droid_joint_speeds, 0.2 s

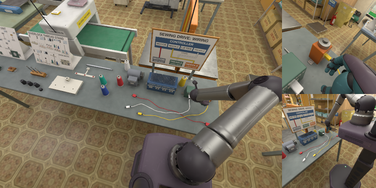R joints 37 74 31 100 55 -54 -19, 541 -170 93, 19 5 -98, 28 -96 1, 32, tips 15 23 125, 24 70 126, 6 70 125, -10 41 65, -22 39 59. Torso joints 883. Base. Camera 8 168 953, 49 12 -86, 23 -97 0

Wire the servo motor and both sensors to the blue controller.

[-0.26, 0.04, 0.03, 0.45, -0.54, -0.17, 0.11, 0.66, 0.000, 0.000, 0.000, 0.000, 0.000, 0.000, 0.000, 0.000, 0.000, 0.000, 0.000, 0.000, 0.000, 0.000, 0.000, -0.003, 0.000, 0.000, 0.00]
